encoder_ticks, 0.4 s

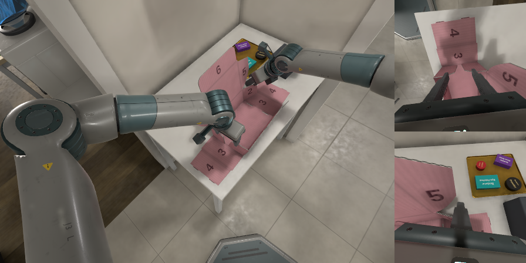R joints 87 22 -109 60 -87 39 -164, 868 -126 846, 44 28 -85, 44 -90 -7, 0. L joints 100 22 -114 105 -95 57 37, 605 26 888, 16 -17 -97, 74 67 0, 71. Torso joints 695. Base. Camera 288 115 1539, 48 2 -88, -14 -99 -10
3034,2295,804,2734,1060,2491,178,0,3183,2296,746,3240,969,2695,2464,71,695,0,0,2048

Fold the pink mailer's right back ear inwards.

3090,2331,777,2853,1118,2630,241,0,3171,2293,744,3234,960,2695,2464,73,697,0,0,2048
